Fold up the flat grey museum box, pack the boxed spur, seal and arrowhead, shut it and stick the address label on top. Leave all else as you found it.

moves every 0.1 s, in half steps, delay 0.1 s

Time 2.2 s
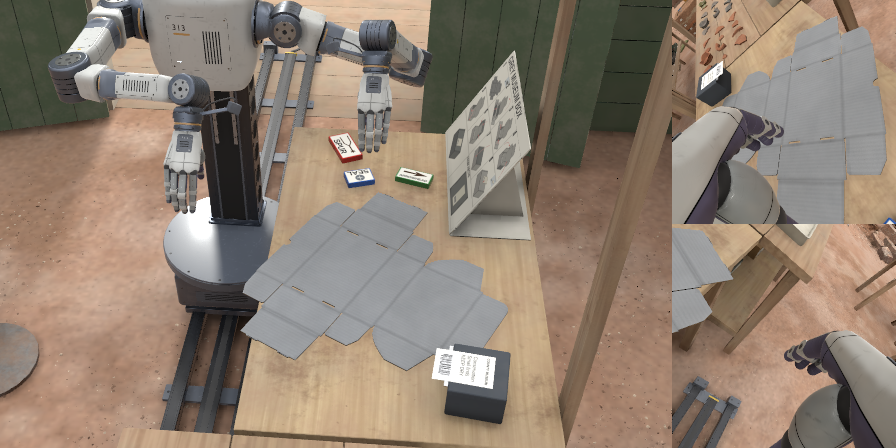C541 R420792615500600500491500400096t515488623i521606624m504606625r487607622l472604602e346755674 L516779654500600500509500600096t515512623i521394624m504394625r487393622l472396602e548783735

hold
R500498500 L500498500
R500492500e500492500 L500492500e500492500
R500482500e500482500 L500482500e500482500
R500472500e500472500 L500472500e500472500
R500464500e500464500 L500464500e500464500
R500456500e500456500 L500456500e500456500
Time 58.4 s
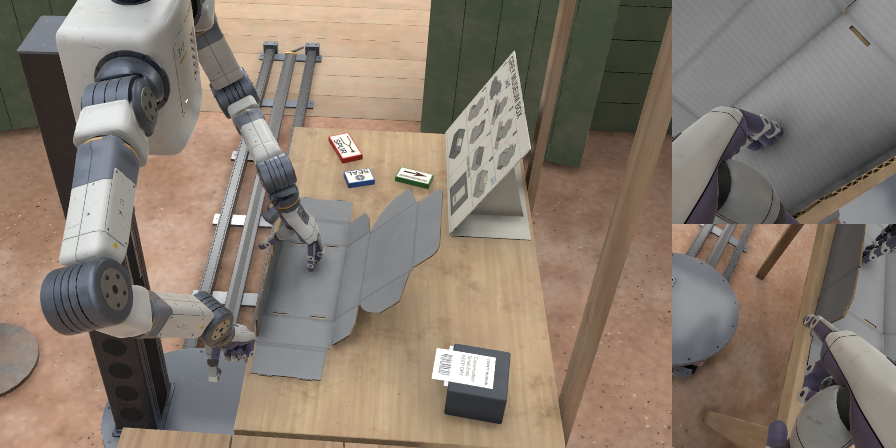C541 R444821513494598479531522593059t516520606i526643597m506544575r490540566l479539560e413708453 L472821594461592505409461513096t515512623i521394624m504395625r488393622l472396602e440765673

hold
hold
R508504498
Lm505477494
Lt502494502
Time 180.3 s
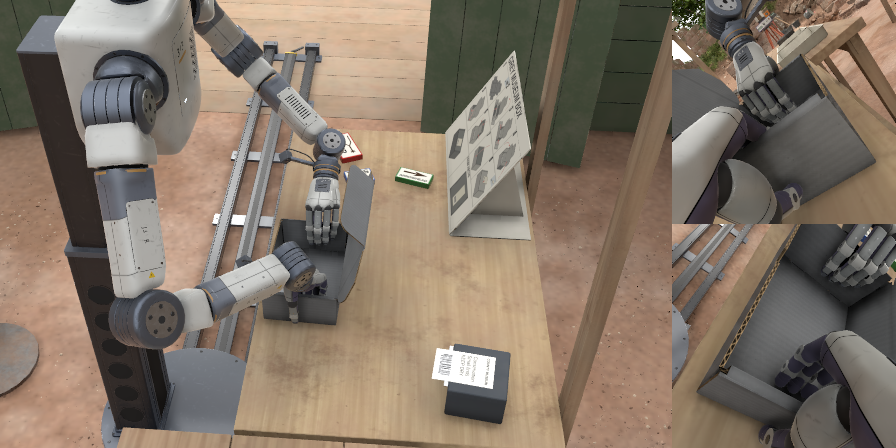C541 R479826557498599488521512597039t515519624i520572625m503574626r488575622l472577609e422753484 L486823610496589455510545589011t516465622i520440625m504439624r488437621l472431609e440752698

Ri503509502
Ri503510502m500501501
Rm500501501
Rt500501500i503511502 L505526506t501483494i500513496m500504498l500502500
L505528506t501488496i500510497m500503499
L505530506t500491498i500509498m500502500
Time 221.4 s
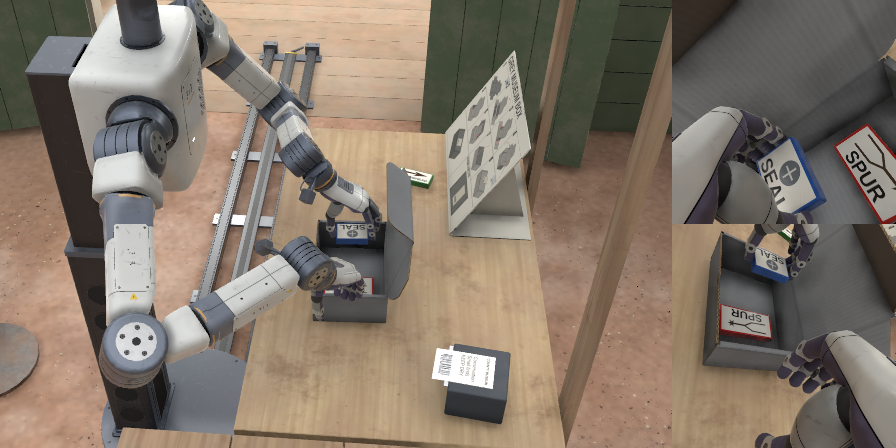C541 R496793531500600499553501585055t515511624i521582626m504582625r487582622l473584609e422742459 L506802592500600500400500504068t515489624i521404627m504409625r487409622l472408608e466774672

hold
hold
L498536501
L499570503
L499588503
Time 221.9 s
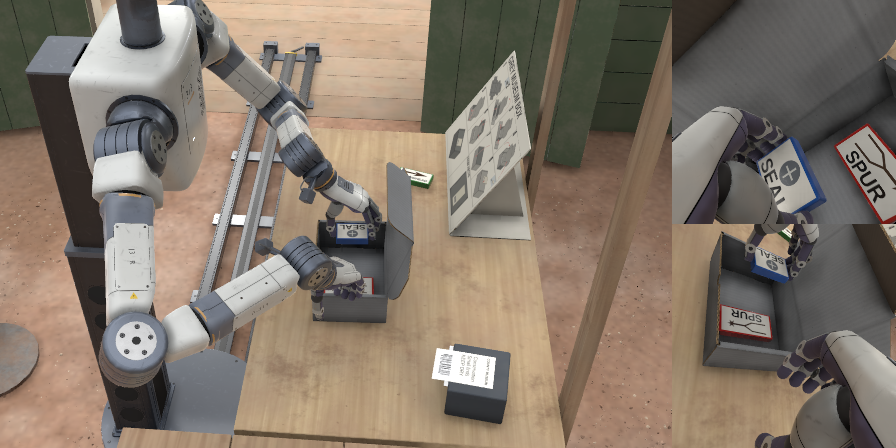C541 R496793531500600499553501585055t515511624i521582626m504582625r487582622l473584609e422742459 L506805592500600500400500504068t515489624i521404627m504409625r487409622l472408608e464775673

L501578502e479510507
L500568500e485508505
L500558500e486506504
L497544499
L498528501
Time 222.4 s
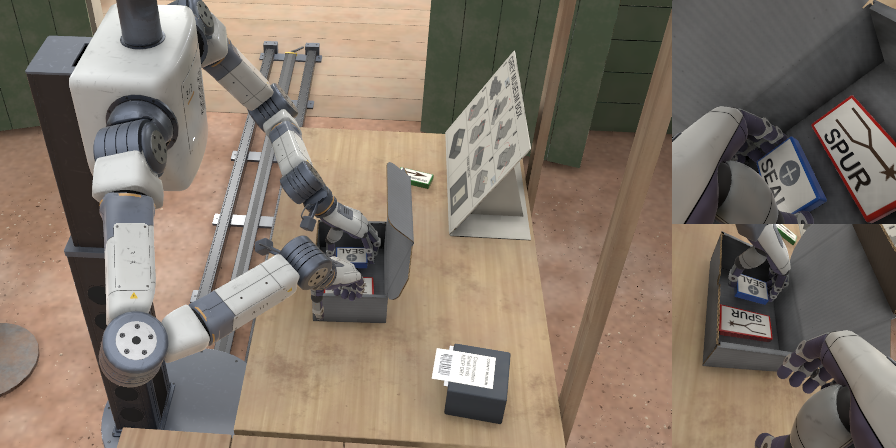C541 R496793531500600499553501585055t515511624i521582626m504582625r487582622l473584609e422742459 L506821592500600500400500504068t515489624i521404627m504409625r487409622l472408608e460777674

R500500500 L500514500
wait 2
L500500500
hold
Lt499495500m500504500r500501500
Lt500499500m500501500r500501500
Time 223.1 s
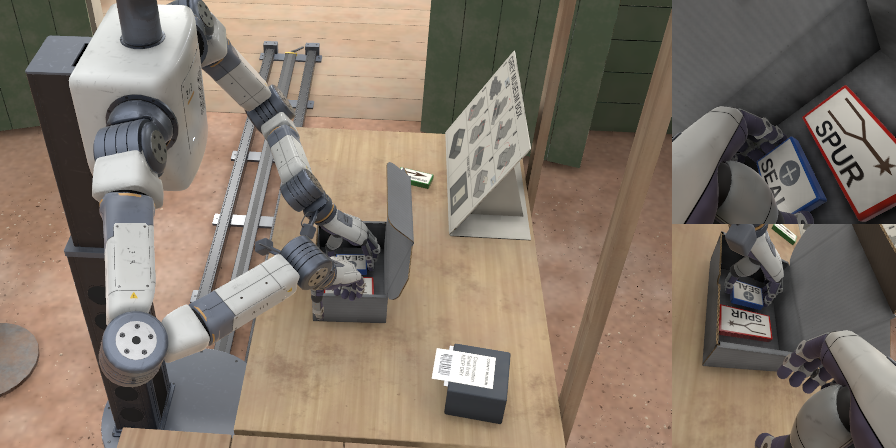C541 R496793531500600499553501585055t515511624i521582626m504582625r487582622l473584609e422742459 L506825592500600500400500504068t515490624i521404627m504409625r487409622l472408608e459778674

Lt500502500i500498500m500498500r500498500l500498499
Lt500504500i500496499m500496500r500495500l500496498
Lt500512500i500495499m500494500r500494500l500494497
Li500497499m500496500r500496500l500496499
Lt500508500i500500499m500499500r500499500l501500500
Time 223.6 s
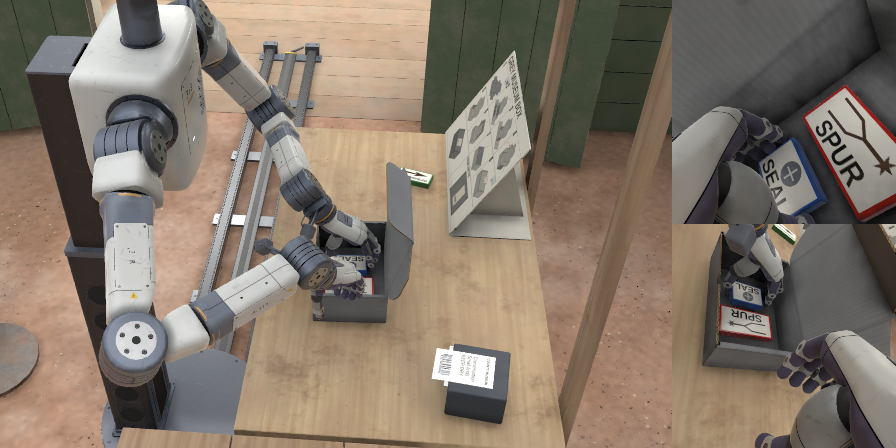C541 R496793531500600499553501585055t515511624i521582626m504582625r487582622l473584609e422742459 L506825592500600500400500504081t515498625i521400626m504404625r487404622l472403606e459778674

Li500504500
L500498500l500501500
L500494500i500503500
L500476500l500500501
L500450500l500501501
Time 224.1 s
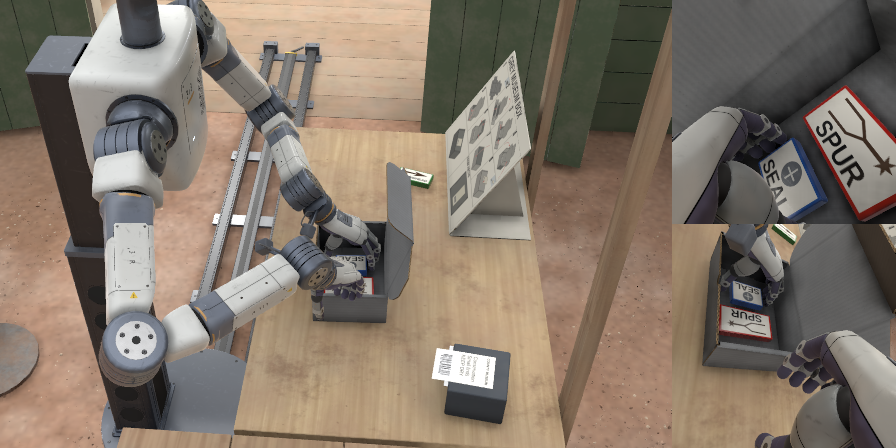C541 R496793531500600499553501585055t515511624i521582626m504582625r487582622l473584609e422742459 L506825592500600500400500504084t515503624i521404626m504404625r487404622l472404606e459778674

L500420500
L500396500l500499500e533482496
L494400525500512500500e530470530
L486426570503534501500e509448595
L482458612504554500500e480424651
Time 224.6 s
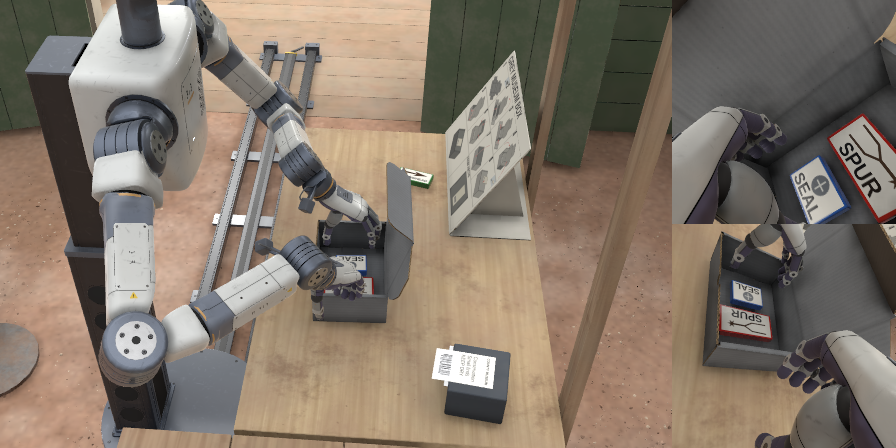C541 R496793531500600499553501585055t515511624i521582626m504582625r487582622l473584609e422742459 L506806593500600500400500506083t515503624i521405626m504404625r487404622l472404606e464774675

L484472627506562499500e464400669
L491478623505564497500
L498486614505562497500
L507494605504562498500
L514500602504564498500
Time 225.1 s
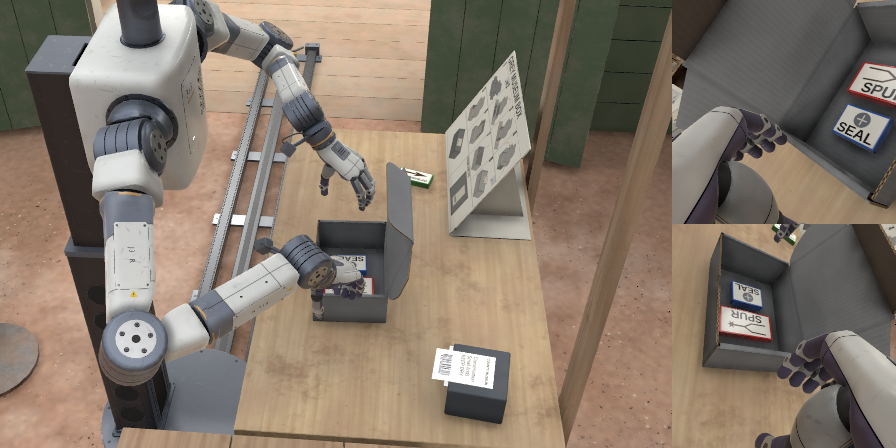C541 R496793531500600499553501585055t515511624i521582626m504582625r487582622l473584609e422742459 L503799623503600505417500556083t515503624i521405626m504404625r487404622l472403606e453745716

L525502596503562497500
L537504593503558497500
L546506585503554497500
L553508577503552497500
L557510571500552496500
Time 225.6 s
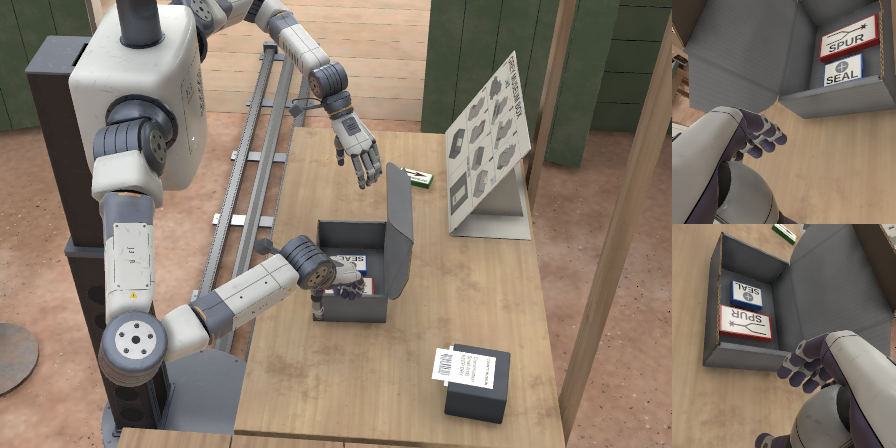C541 R496793531500600499553501585055t515511624i521582626m504582625r487582622l473584609e422742459 L511799645508600505453499588083t515503624i521405626m504404625r487404622l472403606e447728726

L566512571500554496500e526498490
L577514570500558496500
L591518572499560494500
L599522571499564494500
L598524565499560494500
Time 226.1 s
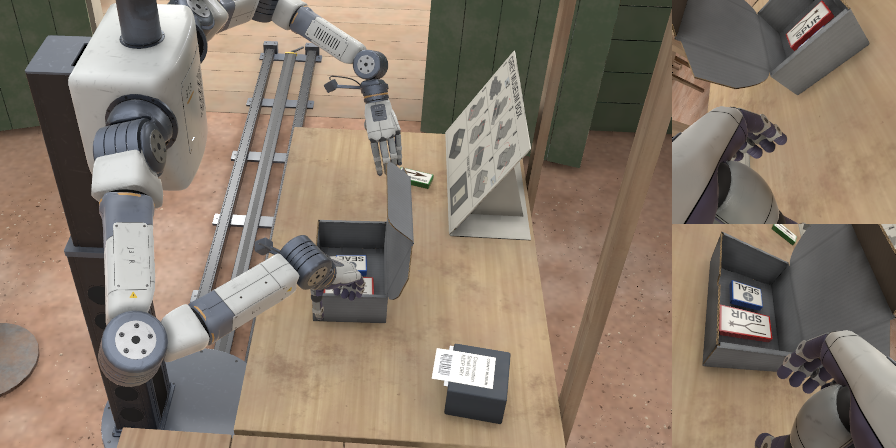C541 R496793531500600499553501585055t515511624i521582626m504582625r487582622l473584609e422742459 L529803663513599500498500600083t515503624i521405626m504404625r487404622l472403606e458732720

L591524555499552494500
L584524547500544496500
L559518532501532497500
L530508517
L507504506
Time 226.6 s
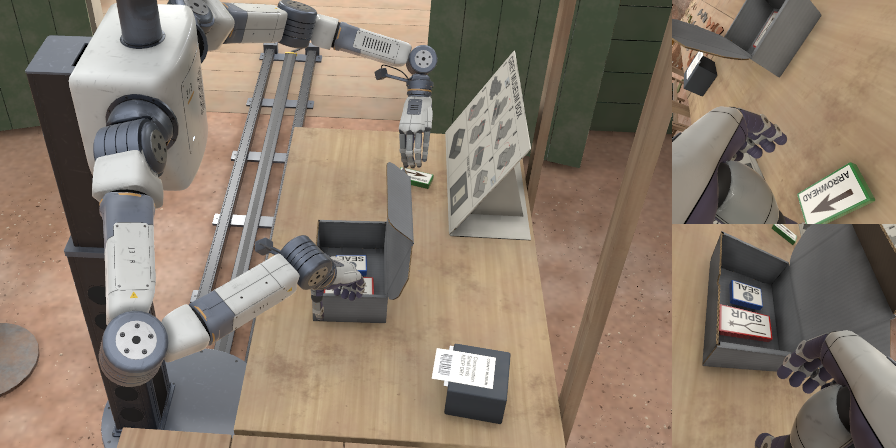C541 R496793531500600499553501585055t515511624i521582626m504582625r487582622l473584609e422742459 L548808673515599493534502594083t515503624i521405626m504404625r487404622l472403606e476738703

hold
L498500501502500499500
L500512500502502499500t500495500i500504500m500505500r500505500l500503501
L502548499502504499500
L501578497500506500500t500498500i500501500m500501500l500503501
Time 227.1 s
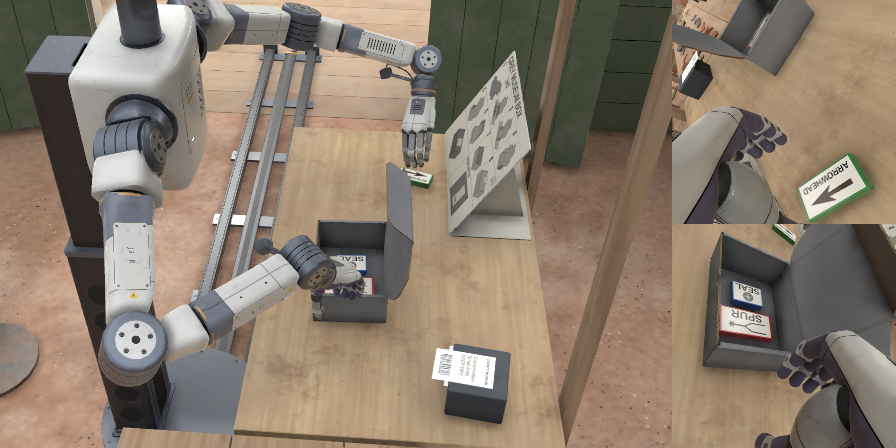C541 R496793531500600499553501585055t515511624i521582626m504582625r487582622l473584609e422742459 L549809674516599494536500593079t515500624i521407626m504406625r487406622l473405607e477740702

L499584498t500492500i500503500m500502500r500501500
L497568499t500498500i500499500m500501500
L498548501t500492500i500503500m500503500
L500532500t500503500i500500499m501500500
L500516500m500499500
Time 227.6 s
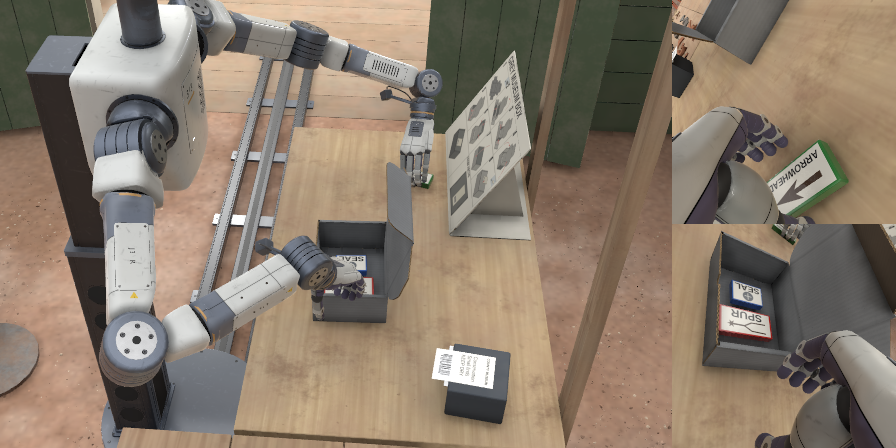C541 R496793531500600499553501585055t515511624i521582626m504582625r487582622l473584609e422742459 L548825674516599493538501593069t515493625i521409626m504410625r487408622l473407607e480746693

Li500499500m500499500
hold
hold
Lt500498500i500503500m500502500r500502500l500503501
Lt500496500i500505500m500505500r500505500l500510502
hold
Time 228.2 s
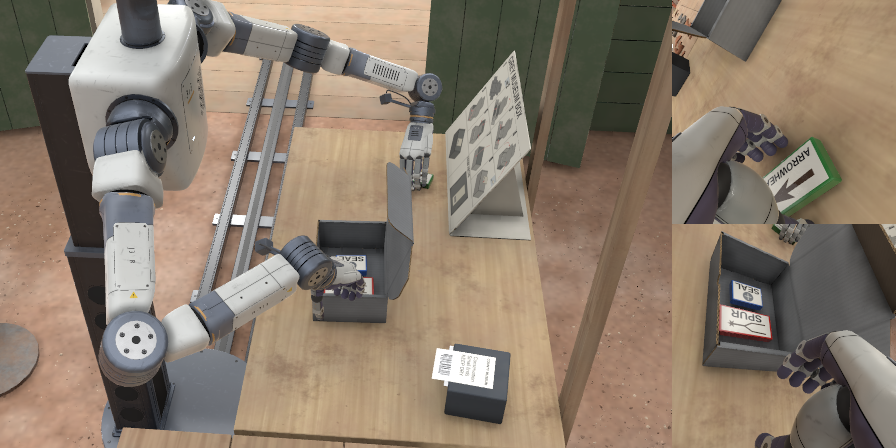C541 R496793531500600499553501585055t515511624i521582626m504582625r487582622l473584609e422742459 L548827674516599493538500593072t515497625i521410625m504410625r488409622l473408608e481746692

Lt500496500i500505500m500505500r500505500l500507501
Lt500496500i500505500m500505500r500505500l500505500
Lt500496500i500505500m500505500r500505500
Lt500496500i500505500m500505500r500505500l500504500
Lt500496500i500505500m500505500r500505500l500504500
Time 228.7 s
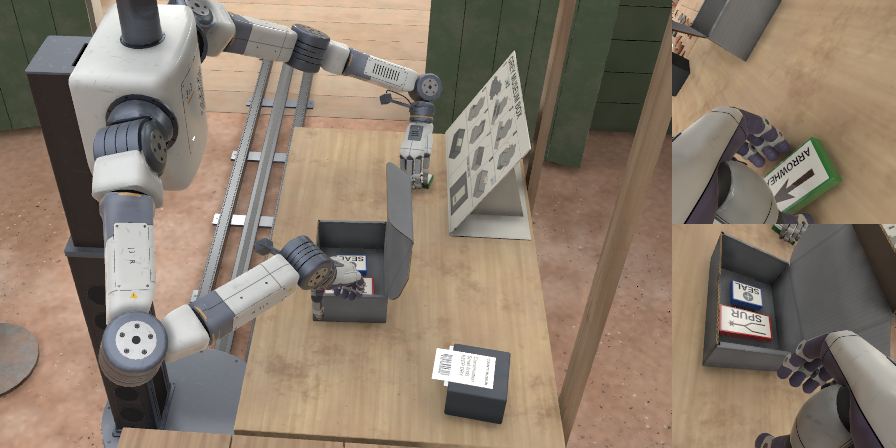C541 R496793531500600499553501585055t515511624i521582626m504582625r487582622l473584609e422742459 L548827674516599493538500593059t515491625i521417625m504417625r488417622l473420609e481746692

Lt500496500i500505500m500505500r500505500l500504500
Lt500496500i500505500m500505500r500505500l500504500
Lt500496500i500505500m500505500r500505500l500504500
Lt500496500i500505500m500505500r500505500l500504500
Lt500495500i500505500m500505500r500505500l500504500
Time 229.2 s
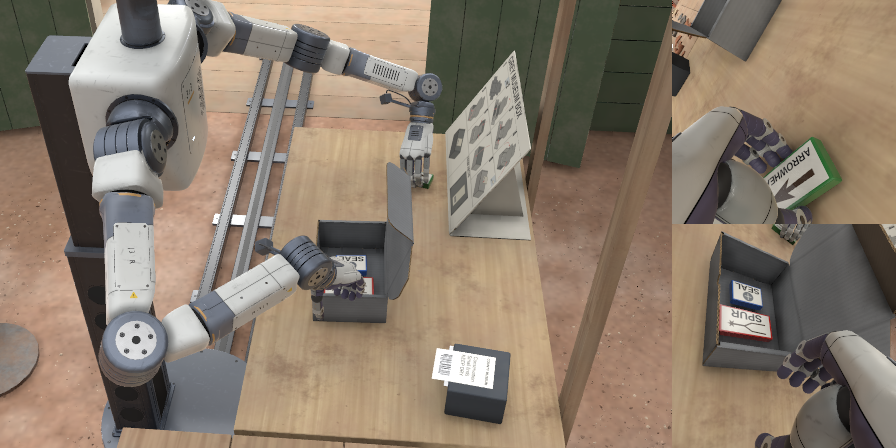C541 R496793531500600499553501585055t515511624i521582626m504582625r487582622l473584609e422742459 L548827674516599493538500593045t515485625i521425625m504425625r488425622l472426609e481746692

Lt499500500i500505500m500505500r500505500l500505500
Lt500496500i500501500m500500499r500505500l500502500
Lt500491498i500502499m500500499
Lt501485498i500504499m500500499r500501500
Lm500502500r500502499
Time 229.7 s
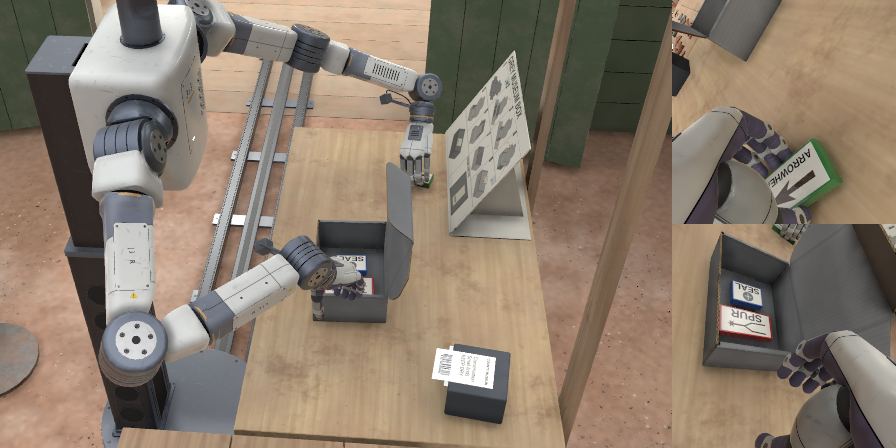C541 R496793531500600499553501585055t515511624i521582626m504582625r487582622l473584609e422742459 L548827674516599493538500593042t516484624i521427625m504427625r487429622l472430609e481746692

Li500507499m500504500l500501500
Lt499488498
Lm500504499r500502499
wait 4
Lr501501500
hold
L500492500
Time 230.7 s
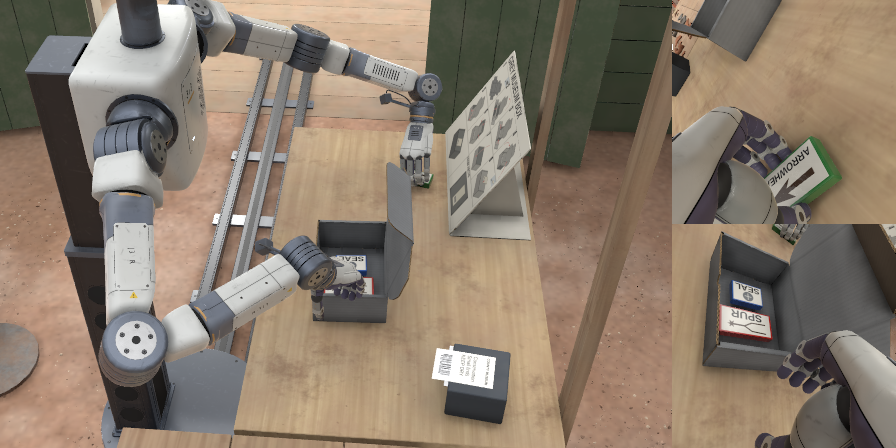C541 R496793531500600499553501585055t515511624i521582626m504582625r487582622l473584609e422742459 L548827674516599493538500593041t516483624i521427625m504427625r487429621l472431609e481746692

L500480500e498484519
L503442501
L500402500
L484386485500498500500
L460400466500494500500
